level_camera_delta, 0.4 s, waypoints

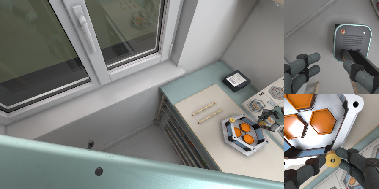R 671 725 248, 0 100 0, 22 0 97, 17, tips 0 -17 145, 12 15 146, -12 19 147. L -226 719 47, 0 100 0, 99 0 -15, 38, tips 0 28 146, 12 -27 147, -12 -27 147. Base. Camera 826, 0 86 52, 100 0 0

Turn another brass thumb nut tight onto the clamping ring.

R502500500500606499486t500511496i500494498m500489496 L500500500500500500499t500500500i500500500m500500500 B500499500
